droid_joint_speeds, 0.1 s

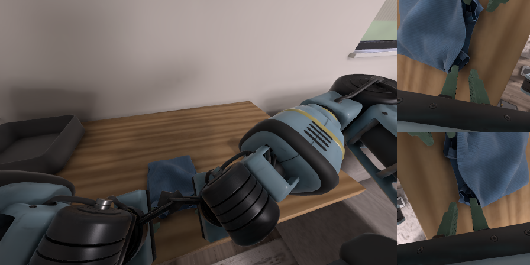R joints 137 29 -99 141 68 -83 26, 393 -65 806, 41 13 -90, 91 -4 41, 23. L joints 132 26 -94 140 67 -88 26, 388 48 806, 41 -14 -90, -91 -3 -41, 20. Torso joints 252. Base. Head -16 38. Camera 243 -23 1164, 76 -21 -62, -27 -96 0

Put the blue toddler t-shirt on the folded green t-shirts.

[0.09, 0.10, 0.20, -0.13, 0.46, 0.07, -0.24, 0.76, 0.09, 0.06, 0.19, -0.08, 0.35, 0.02, -0.15, 0.76, 0.000, 0.000, 0.000, 0.00, 0.00, 0.00]
